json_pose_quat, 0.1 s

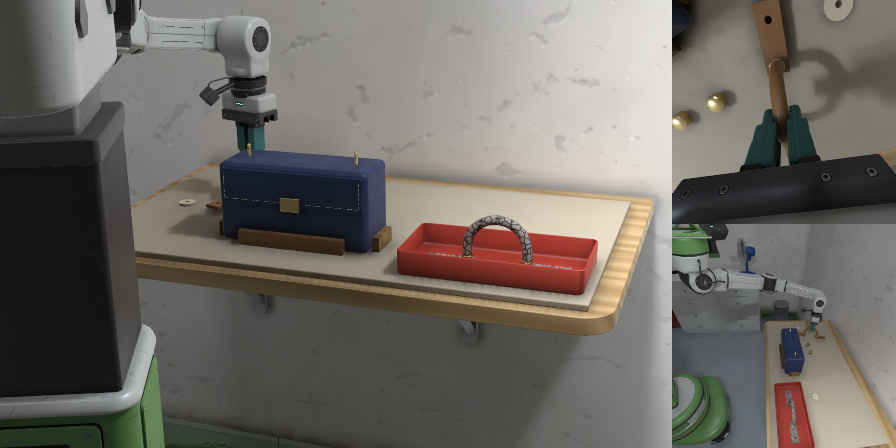R 927 -161 90, 0 0 -100, 65 76 0, 14. Base. Camera -962 -239 595, 95 -4 -32, -5 -100 -3
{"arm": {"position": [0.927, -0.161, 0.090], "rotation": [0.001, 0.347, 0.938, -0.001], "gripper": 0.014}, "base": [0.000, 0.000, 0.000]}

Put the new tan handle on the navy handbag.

{"arm": {"position": [0.922, -0.162, 0.127], "rotation": [0.001, 0.412, 0.911, -0.001], "gripper": 0.000}}
